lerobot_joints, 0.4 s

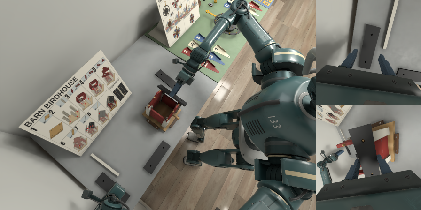R joints 99 55 -108 121 -91 33 91, 442 -76 147, 29 65 -70, -30 -64 -71, 50. L joints 97 46 -118 54 -68 64 -21, 610 416 73, 19 -8 -98, -41 -91 0, 63. Torso joints 404. Base. Camera 512 286 819, -1 -38 -92, -97 -22 10
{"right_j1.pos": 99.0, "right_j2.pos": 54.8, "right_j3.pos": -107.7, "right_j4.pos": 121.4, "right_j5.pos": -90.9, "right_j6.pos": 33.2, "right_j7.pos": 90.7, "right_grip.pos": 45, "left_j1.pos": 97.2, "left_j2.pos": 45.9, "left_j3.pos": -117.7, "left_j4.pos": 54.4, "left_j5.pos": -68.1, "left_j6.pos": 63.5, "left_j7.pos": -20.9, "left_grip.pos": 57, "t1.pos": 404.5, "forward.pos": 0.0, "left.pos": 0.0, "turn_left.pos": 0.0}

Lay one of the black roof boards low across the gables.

{"right_j1.pos": 98.5, "right_j2.pos": 54.2, "right_j3.pos": -107.8, "right_j4.pos": 121.0, "right_j5.pos": -91.7, "right_j6.pos": 32.9, "right_j7.pos": 91.3, "right_grip.pos": 36, "left_j1.pos": 97.2, "left_j2.pos": 45.9, "left_j3.pos": -117.7, "left_j4.pos": 54.4, "left_j5.pos": -68.1, "left_j6.pos": 63.5, "left_j7.pos": -20.9, "left_grip.pos": 57, "t1.pos": 404.5, "forward.pos": 0.0, "left.pos": 0.0, "turn_left.pos": 0.0}
